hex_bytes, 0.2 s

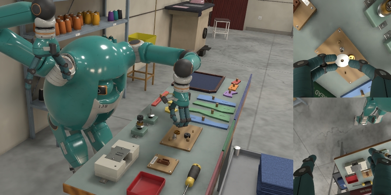R -307 369 981, 0 100 0, 65 0 76, 126, tips 0 -75 146, 12 74 147, -12 74 147. L 159 574 1110, 0 100 -1, -39 1 92, 24, tips 0 22 130, 12 -20 130, -12 -17 130. Base. Camera 1495, 2 39 92, 100 -6 0

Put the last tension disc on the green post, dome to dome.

8008008008008008000008008008008008008008008008008549EA76D7EC80B634EDF80080080080080C8008008107FE800800800
